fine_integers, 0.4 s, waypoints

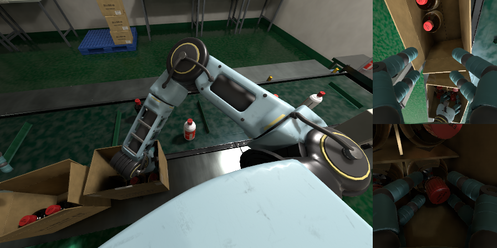R 343 6 923, 26 -23 -94, 90 -30 32, 30, tips 19 -23 131, 19 24 131, -19 26 131, -19 -22 131. L 409 374 1141, -17 1 -99, 93 -34 -17, 44, tips 18 30 131, 19 -30 131, -19 -30 131, -19 30 131. Base. Head -30 56. Camera 114 -32 1482, 48 -28 -83, -50 -87 0
34268,640,92308,22818,16094,1125,3046,1854,-2260,13140,1857,2405,13102,-1857,2557,13121,-1857,-2228,13078,40882,37353,114087,-24780,-17375,2049,4378,1837,2994,13107,1857,-3005,13127,-1857,-3021,13147,-1857,3016,13118,0,0,0,-5221,9765

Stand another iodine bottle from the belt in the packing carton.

34216,661,92796,22868,16099,1090,3153,1890,-2280,13074,1857,2562,13104,-1857,2459,13153,-1857,-2273,13084,40930,37330,114076,-24768,-17368,2044,4443,1837,3046,13101,1857,-3046,13121,-1857,-3028,13143,-1857,3022,13113,16,-6,-2,-5206,9765
